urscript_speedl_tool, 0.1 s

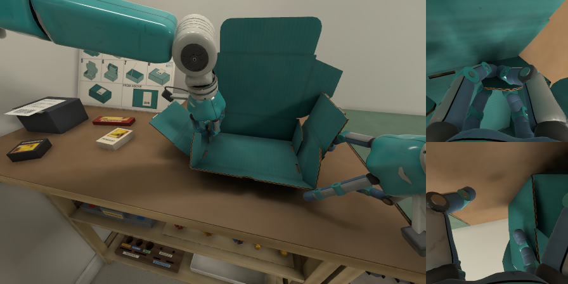R 243 207 222, -5 70 71, -51 -63 59, 69, tips 0 -41 123, 96 0 108, 0 41 123, -95 0 110. L -7 219 380, 10 92 37, -52 -27 81, 0, tips 0 7 122, 7 0 123, 0 -7 123, -7 0 122. Base. Head 13 34. Camera 258, 0 56 83, 100 0 0

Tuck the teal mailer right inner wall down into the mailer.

speedl(in_tool([-0.058, 0.096, -0.001, -0.34, -0.14, -0.22]), a=5) # right
rq_move(114) # right
set_thumb([0.000, 0.000, 0.000]) # right
set_index([0.000, 0.000, 0.000]) # right
set_middle([0.000, 0.000, 0.000]) # right
set_ring([0.000, 0.000, 0.000]) # right
speedl(in_tool([0.000, 0.000, 0.000, 0.00, 0.00, 0.00]), a=5) # left
rq_move(255) # left
set_thumb([0.000, 0.000, 0.000]) # left
set_index([0.000, 0.000, 0.000]) # left
set_middle([0.000, 0.000, 0.000]) # left
set_ring([0.000, 0.000, 0.000]) # left
set_base([0.000, 0.000, 0.00])
set_head([0.00, 0.00])
